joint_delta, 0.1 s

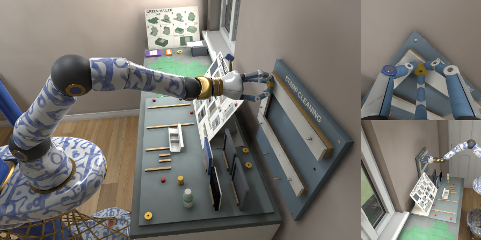R joints 13 39 31 88 19 -38 44, 821 65 398, 100 -1 0, -1 -98 20, 19, tips 0 -16 146, 14 8 145, -17 10 146. Torso joints 592. Base. Camera 514 -516 801, 3 74 -67, 100 -8 -4

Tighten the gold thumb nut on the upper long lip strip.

R574532614505502483691485t500522487i472489482m527480479 T499 B500500500
